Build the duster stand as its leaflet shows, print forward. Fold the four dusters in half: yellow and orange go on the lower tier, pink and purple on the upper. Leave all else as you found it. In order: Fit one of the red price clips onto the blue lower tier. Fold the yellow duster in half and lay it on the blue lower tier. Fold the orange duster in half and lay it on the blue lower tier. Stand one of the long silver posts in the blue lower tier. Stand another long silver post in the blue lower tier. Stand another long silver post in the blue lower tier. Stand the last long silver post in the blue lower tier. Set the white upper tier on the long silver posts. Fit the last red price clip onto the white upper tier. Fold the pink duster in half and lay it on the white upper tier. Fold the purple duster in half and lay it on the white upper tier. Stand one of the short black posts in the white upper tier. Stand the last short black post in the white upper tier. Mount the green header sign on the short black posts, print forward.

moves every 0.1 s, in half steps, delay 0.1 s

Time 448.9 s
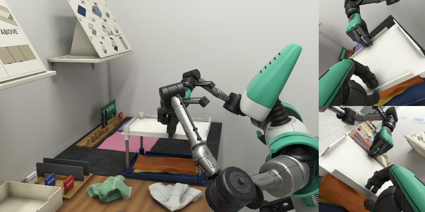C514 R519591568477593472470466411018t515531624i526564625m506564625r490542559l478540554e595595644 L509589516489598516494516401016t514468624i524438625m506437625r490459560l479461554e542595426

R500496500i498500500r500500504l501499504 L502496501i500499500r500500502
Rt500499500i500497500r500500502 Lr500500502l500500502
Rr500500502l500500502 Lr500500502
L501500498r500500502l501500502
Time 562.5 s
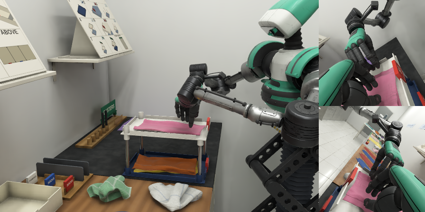C514 R532580549491594467476466409009t515534625i521558626m504558625r488558622l472560609e577574656 L526580529500594534498534406012t515469625i521443625m504442625r487442622l473440609e588557442

R426490522 L430492514500482500500
R431496517 L434496514500486500500
R436500514 L438500515499492502500e462494533
R439502513 L440502515499496502500
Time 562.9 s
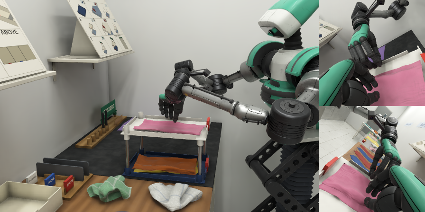C514 R517578553491594467476466409007t515536624i521558626m504558625r488558622l472560609e572573653 L511578532497594534510534407007t515464624i521443625m504442625r487442622l473440609e581557448

R437504510 L440504517
R438508508 L442510518
R443508505 L446512517
R451510506 L453512514
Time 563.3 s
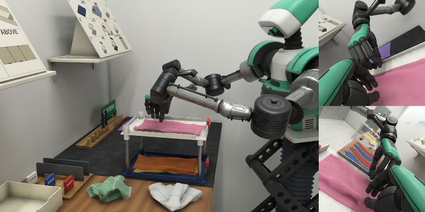C514 R504579555491594467476466409007t515536624i521558626m504558625r488558622l472560609e568572648 L499579535496594534512534407007t515464624i521443625m504442625r487442622l473440609e572557457

R460508504 L460510512
R467508501 L466510510
R475508502 L475508508
R482506499 L484506506
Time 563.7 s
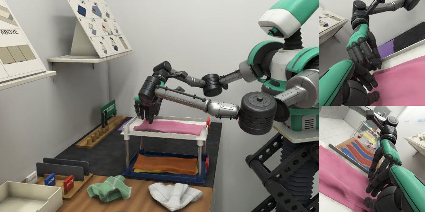C514 R495581556491594467476466409007t515536624i521558626m504558625r488558622l472560609e564571643 L490582538496594534512534407007t515464624i521443625m504442625r487442622l473440609e566557465

R492502500500500500500 L491502502
R498500499
hold
L502500501
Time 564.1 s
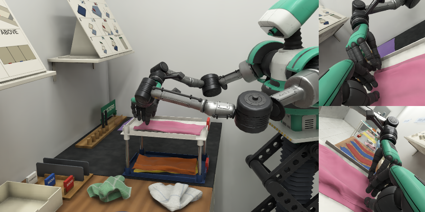C514 R492582556491594467476466409007t515536624i521558626m504558625r488558622l472560609e564571641 L487583538496594534512534407007t515464624i521443625m504442625r487442622l473440609e565557468

hold
R498502499 L500502500
R496504501 L498502499
R496506501 L496506499
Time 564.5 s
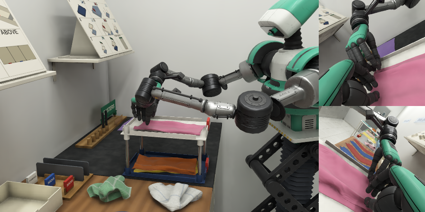C514 R492583556491594467476466409007t515536624i521558626m504558625r488558622l472560609e563571641 L487583538496594534512534407007t515464624i521443625m504442625r487442622l473440609e565557467

R494508498 L494508500
R495512497 L496512501
R495516497 L496512499
R495518497 L499514498
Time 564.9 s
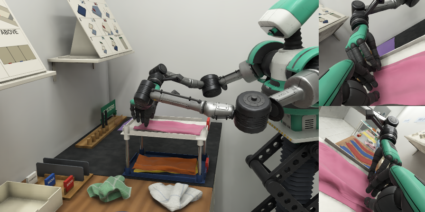C514 R491585556491594467476466409007t515536624i521558626m504558625r488558622l472560609e563571640 L486585538496594534512534407007t515464624i521443625m504442625r487442622l473440609e565557469

R497516495 L500514500
R499512496 L500514500
R499510496 L500510500
R499508496 L500508500
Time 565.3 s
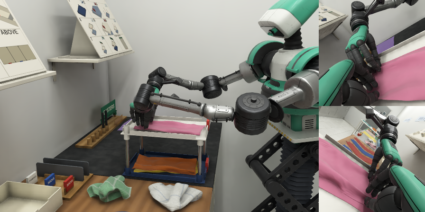C514 R490588555491594467476466409007t515536624i521558626m504558625r488558622l472560609e563572639 L486588538496594534512534407006t515463624i521443625m504442625r487442622l473440609e565558469

R499508496 L502508501
hold
R500504500 Lt500503501
hold
Lt500504502
Rt501498501
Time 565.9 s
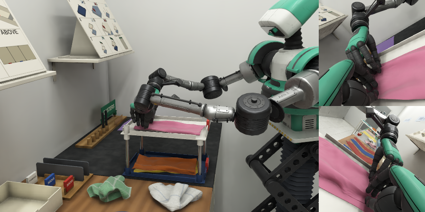C514 R490589554491594467476466409005t514537624i521558626m504558625r488558622l472560609e563573639 L486588538495594534512534407004t515461624i521443625m504442625r487442622l473440609e565559469

R499504502 Lt500505502
R499504504
R500504506 Lt500506501
R500504506t501496501 Lt500507501
R502504509
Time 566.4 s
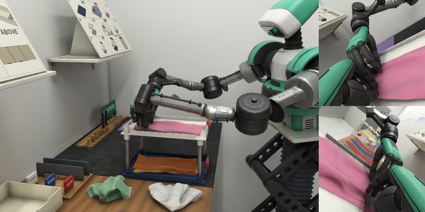C514 R490589555491594467476465409004t515539624i521558626m504558625r488558622l472560609e564573639 L486588538495594534512534407004t515461624i521443625m504442625r487442622l473440609e565559469

R503504511t500495501 Lt499508502
R503504513
R501504513t500494501 Lt499508502
R501504513 L498508499
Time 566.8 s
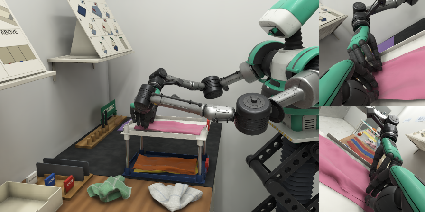C514 R491589557491594467476465409004t516539624i521558626m504558625r488558622l472560609e565573640 L486588538495594534511534407005t515462624i521443625m504442625r487442622l473440609e565559469

R503504513t499493502 Lt499509502
R503504513t499492502
R501504511
R500504508 Lt499510502
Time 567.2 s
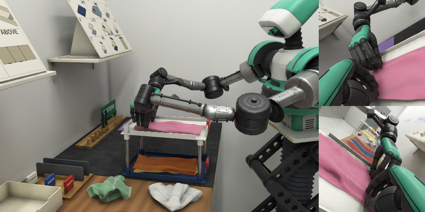C514 R492589559491594467476465409004t516538624i521558626m504558625r488558622l472560609e565573642 L486588538495594534511534407005t515462624i521443625m504442625r487442622l473440609e565559469

R500504506t499492502
Rt499491502
Lt499510502
hold
Lt499511502
hold
R497498503t499491502 L499502498
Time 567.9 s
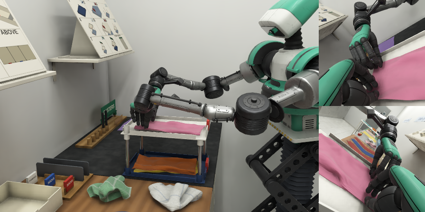C514 R492589560491594467476465409006t515537624i521558626m504558625r488558622l472560609e566573643 L486588538495594534511534407006t515463624i521443625m504442625r487442622l473440609e565559469

R497490503 L499494498e500490494
R499480502t499492501 L499484498
R500470500t500500499i500501499m500501500r500501500l501501500 L500476500t500507501i500499500m500499500r500499500l500499500
R502464501504500499500t501505499e491476504 L502464501498500499500t500501500
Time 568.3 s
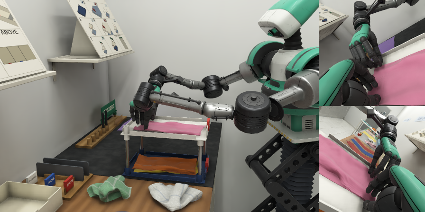C514 R491586560491594467476466409014t514529626i521558626m504558625r488558622l472560609e565573643 L486586538496594534512534407015t514472626i521443625m504442625r487442622l473440609e564557469

R503464503506500500500t501504499i500502500m500502500r500502500l500502500 L505460497496500499500t501495499i500497500m500498500r500498500l500498500
R507466512509500498500 L508460494494502500500t501493498i500498500r500498500l500498500
R511472520509500496500t500499499i500503500m500503500r500503500l500503500 L511464489492502500500t500496499i500497500m500497500r500497500l500497500
R514472526509500496500t500499500i500502500 L515464481492502500500t500499499
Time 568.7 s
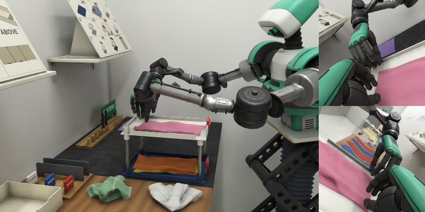C514 R492579562492595471476470408012t515533625i521560625m504560625r488560622l472562609e563568644 L487578537496595531511531406013t515468625i521440625m504440625r487440622l472438609e564553468

R518472534509500498500t500498500i500502500m500502500l500502500 L519466476492502498500t500502500i500497500m500497500r500497500l500497500
R522476541511500499500t500498500i500502500m500502500r500502500l500502500 L522468471492502498500
R525482546511500497500t500498500i500503500m500502500r500502500l500503500 L527470470492502498500t500502500i500498500m500498500r500498500l500498500
R524486544509500496500t500498500m500502500 L527474470492502500500
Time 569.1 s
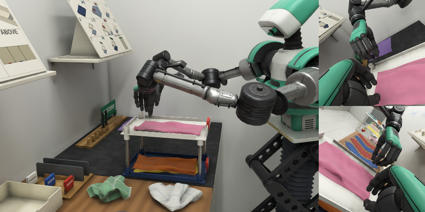C514 R496574570494597478475477406016t515531624i521562625m504562625r488563622l472565610e564565648 L491571532497597525510525404017t515469624i521437625m504437625r487437622l472435609e565550464

R523490539507500498500t500498500i500502500m500502500r500502500 L524480471494502498500t500502500i500498500m500498500r500498500l500498500
R518494534505500497500 L519488476496502499500i500499500m500499500r500499500l500499500
R512498524 L513492483496502499500
R507500512502500499500 L506496491
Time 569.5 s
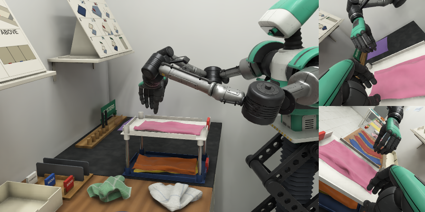C514 R500572578495598482475482405021t515529624i521565625m504565625r487565622l472567610e567563653 L496568526498598521509521403020t515471624i521436625m504435625r487435622l472433609e568548459

R503500505
hold
hold
Rt500498501i500504501m500501500
Rt500484502i500521500m500511501r500504500l500501500
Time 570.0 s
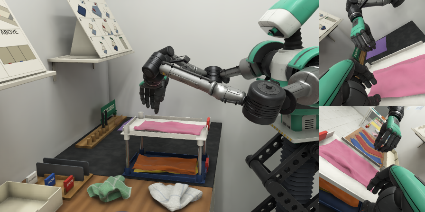C514 R501573579495598483475483405021t515529624i521565625m504565625r487565622l472567610e568563654 L496568525498598520509520403021t515471624i521436625m504435625r487435622l472433609e569548458

Rt500460498i500540495m499531499r500517501l498511500
Rt500446486i500553484m500553489r499545494l496532495
Rt500455483i500544482m500548486r500553487l495544485
Rt500472483i500525486m501534484r500544482l499540479
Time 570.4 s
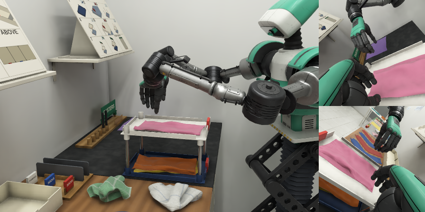C514 R501573579495598483475483405094t515492624i521604621m503596624r487586623l470581610e568563654 L496568525498598520509520403021t515471624i521436625m504435625r487435622l472433609e569547458

Rr501523487l500526480
Rm500506495r500510493l502512488
Rl501506493
R500500506r500501499
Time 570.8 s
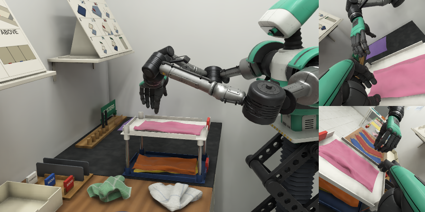C514 R501572579495598483475483405096t515464607i521629607m504630609r487630605l469623586e568563654 L496568525498598520509520403021t515471624i521436625m504435625r487435622l472433609e569547458

R500500516
R499500529502500499500
R497500541 L502498501
R498502553504500499500
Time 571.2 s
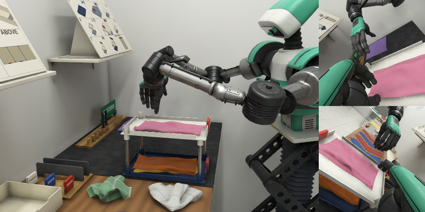C514 R501573582496599484475483405096t515464607i521629607m504630608r487631604l469625583e569562656 L496568525498598520509520403021t515471624i521436625m504435625r487435622l472433609e569548458

R498508564507500498500
R497510574507498498500
R496514586507500498500e523486529
R496520592509500498500
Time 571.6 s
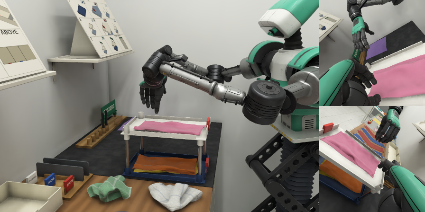C514 R500574594497599487475487404096t515464607i521629607m504630608r487631604l469625583e572561660 L496567525498598520509520403021t515471624i521436625m504435625r487435622l472433609e569547458

R498524593509500498500
R500526587507500498500
R500528585507500496500
R501528583509500496500
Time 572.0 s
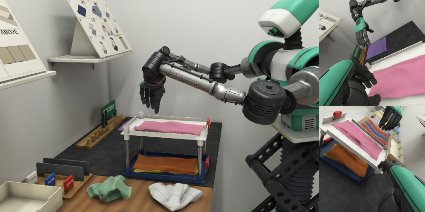C514 R499579613498600493475492404096t515464607i521629607m504630608r487631604l469625583e577559666 L496567525498598520509520403021t515471624i521436625m504435625r487435622l472433609e569547458

R501530581509500498500
R502534579506500500500
R504538578504500499500
R505544576
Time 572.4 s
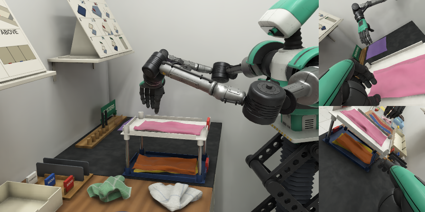C514 R499585631499600498475498403096t515464607i521629607m504630608r487631604l469625583e581559669 L496567525498598520509520403021t515471624i521436625m504435625r487435622l472433609e569547458

R503550575
R503558575
R503564573
R506568572500500500500e506506502
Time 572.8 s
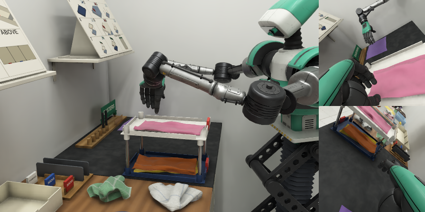C514 R500596647500600499475498403096t515464607i521629607m504630608r487631604l469625583e584560670 L496567525498598520509520403021t515471624i521436625m504435625r487435622l472433609e569547458

R505570568e499506498
R506574562
R506576555
R506572549
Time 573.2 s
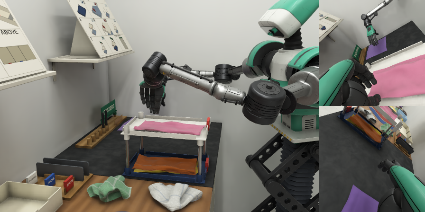C514 R501611661500600498475498403096t515464607i521629607m504630608r487631604l469625583e584562670 L496567525498598520509520403021t515471624i521436625m504435625r487435622l472433609e569547458

R506564539
R507556529
R505550522
R504540516
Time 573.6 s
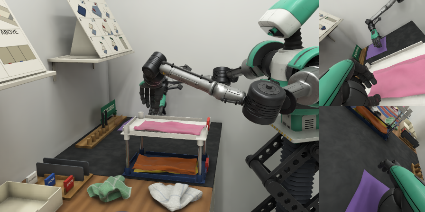C514 R502625669500600498475498403096t515464607i521629607m504630608r487631604l469625583e581565666 L496567525498598520509520403021t515471624i521436625m504435625r487435622l472433609e569547458

R502530509
R502518507
hold
hold
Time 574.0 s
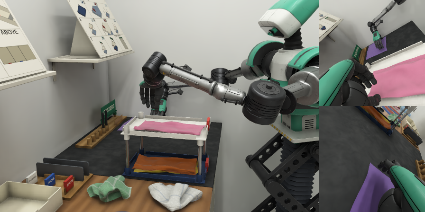C514 R503632672500600499475499403096t515464607i521629607m504630608r487631604l469625583e578566663 L496567525498598520509520403021t515471624i521436625m504435625r487435622l472433609e569547458

hold
hold
R498500499e494506492
Re493514486
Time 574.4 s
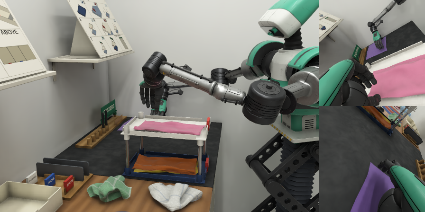C514 R503632672500600499475499403096t515464607i521629607m504630608r487631604l469625583e578566663 L496567525498598520509520403021t515471624i521436625m504435625r487435622l472433609e569547458

R500500500e493518486
Re495516486
R500498500e493516486
Re493514486
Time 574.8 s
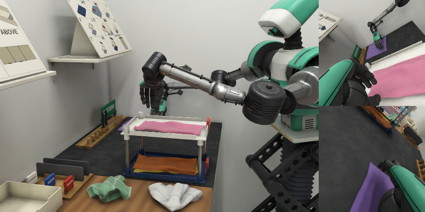C514 R503632672500600499475499403096t515464607i521629607m504630608r487631604l469625583e577569660 L496567525498598520509520403021t515471624i521436625m504435625r487435622l472433609e569547458

Re493514486
Re492514483
hold
hold
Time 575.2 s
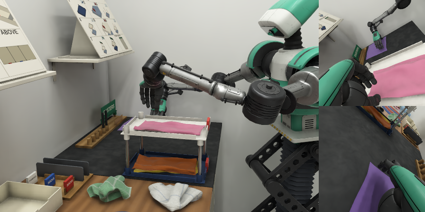C514 R503632672500600499475499403096t515464607i521629607m504630608r487631604l469625583e576572657 L496567525498598520509520403021t515471624i521436625m504435625r487435622l472433609e569547458

hold
R500502500
R500506500
R500512500
R500516500
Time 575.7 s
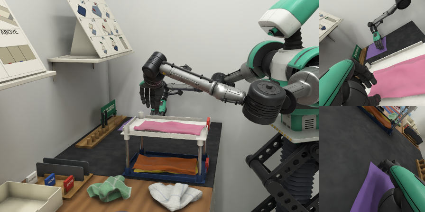C514 R503633672500600499475499403096t515464607i521629607m504630608r487631604l469625583e576572657 L496567525498598520509520403021t515471624i521436625m504435625r487435622l472433609e569547458

R500518500
R500516500
R500516500
R500516500
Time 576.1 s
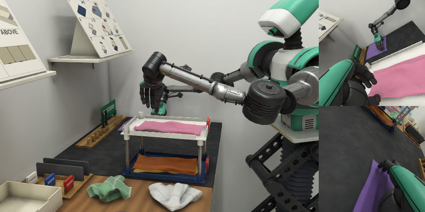C514 R503636672500600499475499403096t515464607i521629607m504630608r487631604l469625583e574571656 L496567525498598520509520403021t515471624i521436625m504435625r487435622l472433609e569547458

R500514500
R502512501
hold
hold
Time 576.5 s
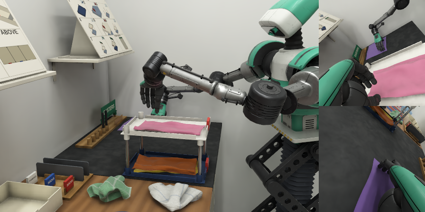C514 R503638672499600499475499403096t515463606i521629607m504630608r487631604l469625583e573570655 L497567525498598520509521403021t515471624i521436625m504435625r487435622l472433609e569547458

R506512500t499500500
R511512497
R519512493m499501501
R525512490
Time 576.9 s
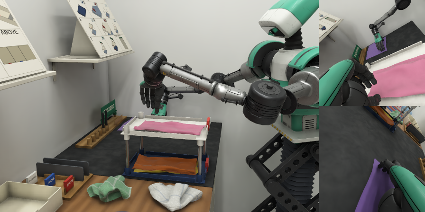C514 R503638672499600499474499403096t513463606i521629607m502630607r487631604l469625583e574572655 L496567525498598520509521403021t515471624i521436625m504435625r487435622l472433609e569547458

R530510487t503501500m503501501
R531510485t506501501
R530510487t507501501m505498502
R530510487t507501502
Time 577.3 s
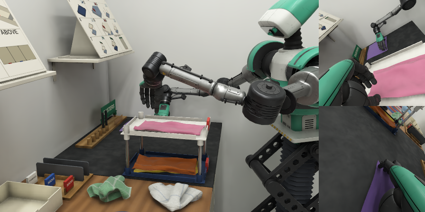C514 R508638670499600499474499403096t511463605i521630607m501632607r487631604l469625583e582579658 L496568525498598520509521403021t515471624i521436625m504435625r487435622l472433609e569547458

R525510490t508501502m505497502
R521510491m505497502
Rt508501502m506497502
Rt508502502
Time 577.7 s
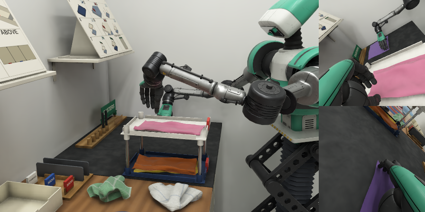C514 R511638668499600499474499403096t513463605i521630607m502632608r487631604l469625583e588582659 L496567525498598520509521403021t515471624i521436625m504435625r487435622l472433609e569547458

Rm505497502
Rt508502502
R509512498m505496502
R513512497
R518512494
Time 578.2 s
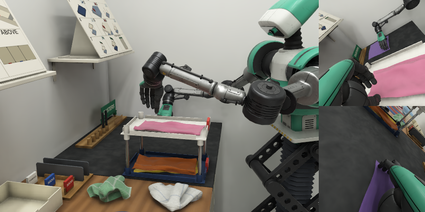C514 R511638668499600499475499403096t515463605i521630607m504631608r487631604l469625583e588583659 L496567525498598520509521403021t515471624i521436625m504435625r487435622l472433609e569547458

R523512492
R528512489t506503502m504496502
R535512486
R541512484
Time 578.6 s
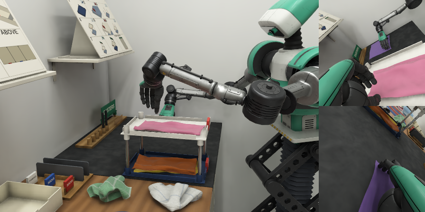C514 R515638666499600499474499403096t516463605i521630607m504630608r487631604l469625583e592585660 L496567525498598520509521403021t515471624i521436625m504435625r487435622l472433609e569547458

R546512481m503497503
R551512478t505504503
R554512477
R554512475t504503502
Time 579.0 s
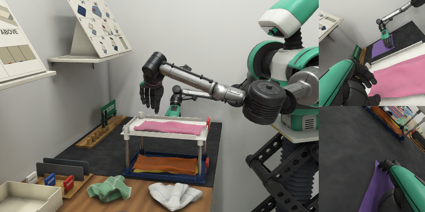C514 R523638663498600499474499403096t516463605i521630607m504631608r487631604l469625583e602588661 L496567525498598520509521403021t515471624i521436625m504435625r487435622l472433609e569547458

R552514477
R552514477t504503502
R549514478m505497503
R545514479
